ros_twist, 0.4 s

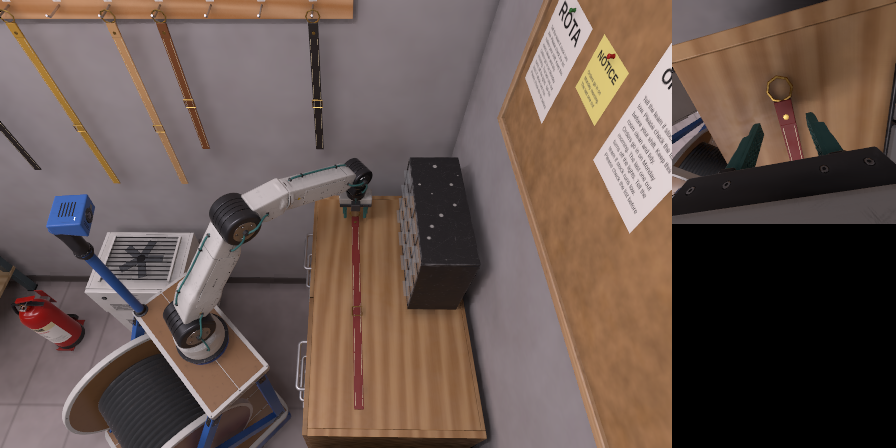R 898 -121 51, 1 0 -100, 71 -70 0, 60. Camera 218 -735 1300, 39 41 -82, 72 -70 -1

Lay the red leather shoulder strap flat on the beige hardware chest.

twist: {linear: {x: -0.038, y: 0.040, z: 0.165}, angular: {x: 0.00, y: 0.00, z: 0.00}}
gripper: {position: 0.060}
